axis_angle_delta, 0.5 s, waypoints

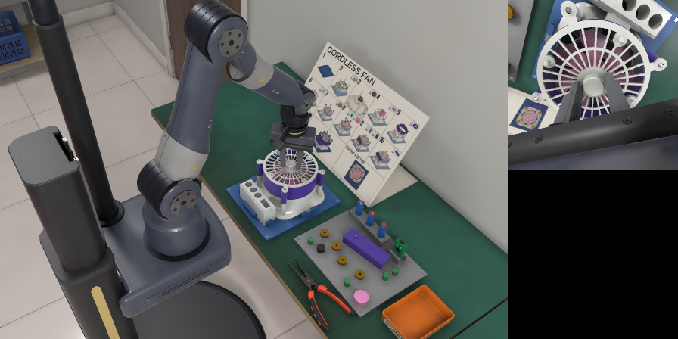R 422 27 122, 0 0 -100, -70 71 0, 33. Base. Camera -215 -755 1128, 38 58 -72, 84 -55 1

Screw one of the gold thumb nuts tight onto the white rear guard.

position: 0.0 -0.6 1.8; rotation: -0.07 0.03 1.00 0.8; gripper: 3.4
base: 0.0 0.0 0.0
